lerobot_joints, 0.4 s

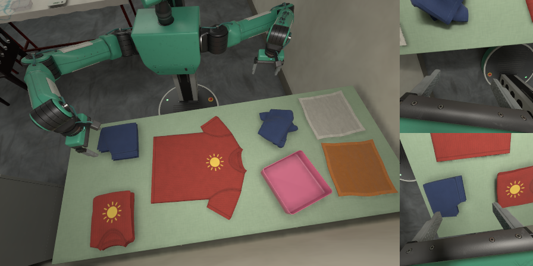R joints 115 35 -95 77 -72 104 -56, 650 -232 323, 0 0 -100, 99 17 -1, 103. L joints 94 118 -65 138 110 -110 17, 224 494 214, 0 1 -100, -10 -99 -1, 103. Torso joints 482. Base. Camera 892 224 947, -40 -7 -91, -3 100 -6
{"right_j1.pos": 115.3, "right_j2.pos": 35.2, "right_j3.pos": -94.6, "right_j4.pos": 77.2, "right_j5.pos": -71.8, "right_j6.pos": 104.5, "right_j7.pos": -56.2, "right_grip.pos": 94, "left_j1.pos": 94.4, "left_j2.pos": 118.0, "left_j3.pos": -65.0, "left_j4.pos": 138.1, "left_j5.pos": 110.5, "left_j6.pos": -110.4, "left_j7.pos": 17.3, "left_grip.pos": 94, "t1.pos": 481.8, "forward.pos": 0.0, "left.pos": 0.0, "turn_left.pos": 0.0}

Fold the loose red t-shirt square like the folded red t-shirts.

{"right_j1.pos": 113.6, "right_j2.pos": 35.6, "right_j3.pos": -94.9, "right_j4.pos": 84.1, "right_j5.pos": -71.8, "right_j6.pos": 100.7, "right_j7.pos": -48.9, "right_grip.pos": 85, "left_j1.pos": 81.9, "left_j2.pos": 106.0, "left_j3.pos": -58.2, "left_j4.pos": 136.4, "left_j5.pos": 109.1, "left_j6.pos": -104.8, "left_j7.pos": 11.8, "left_grip.pos": 85, "t1.pos": 479.3, "forward.pos": 0.0, "left.pos": 0.0, "turn_left.pos": 0.0}
